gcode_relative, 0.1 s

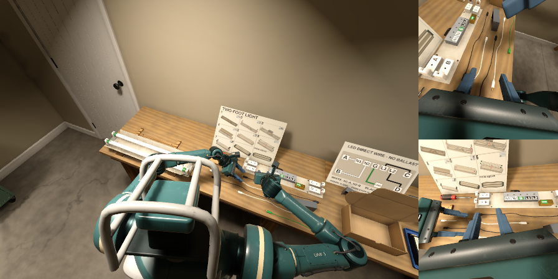R 473 -263 215, 74 4 -67, 7 -100 2, 34. L 486 -162 129, -8 -75 -65, -99 10 1, 52. Base. Camera -75 -100 1050, 64 14 -76, 23 -97 1

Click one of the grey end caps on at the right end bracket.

M100 (base) -3.3 -17.6 0.3
